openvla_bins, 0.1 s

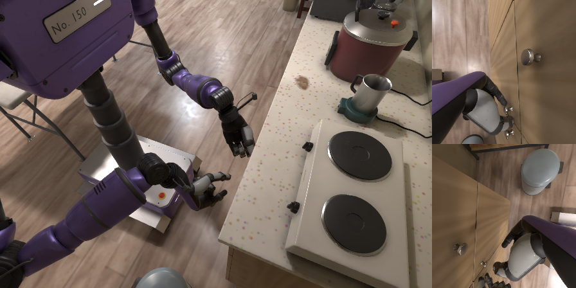R 33 174 994, 83 -16 53, -15 85 50, 34, tips 26 40 218, 27 124 220, 11 76 130, -17 70 116, -37 69 105. L 191 80 1123, 38 91 -18, -22 -10 -97, 22, tips 27 -47 218, 27 -115 220, 11 -76 130, -17 -70 116, -37 -68 105. Camera 1604, -2 -59 -80

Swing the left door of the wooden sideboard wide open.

128 128 128 128 128 128 51 128 128 128 128 128 128 128 128 128 128 128 128 128 128 128 128 128 128 128 128 128 24 128 127 128 128 129 129 128 128 128 128 128 128 128 128 128
